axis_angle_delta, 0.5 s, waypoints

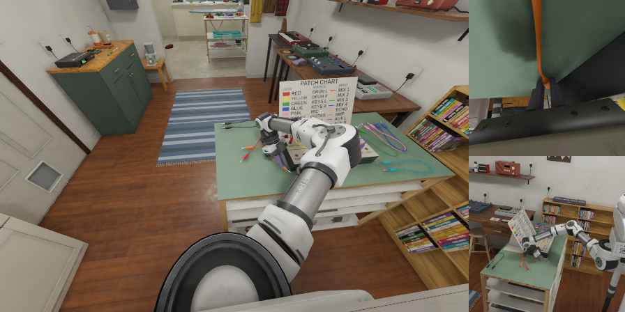R 675 -291 776, -53 -36 -76, 56 -83 0, 13. Base. Camera 248 -9 1356, 66 -8 -75, -12 -99 0

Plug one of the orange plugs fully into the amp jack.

position: 0.0 0.0 1.0; rotation: 0.16 0.24 0.96 0.6; gripper: 0.0
base: 0.0 0.0 0.0
